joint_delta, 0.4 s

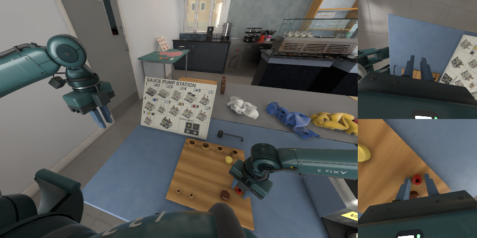R joints 95 37 -119 120 -100 65 116, 356 -137 28, 0 0 -100, -54 -84 0, 36. L joints 120 83 -98 123 106 -106 -49, 327 352 260, 0 0 -100, 100 -4 0, 17. Torso joints 359. Base. Camera 111 26 518, 74 24 -63, 30 -95 0

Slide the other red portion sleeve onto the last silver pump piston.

R497500499499496498501464 B500500500
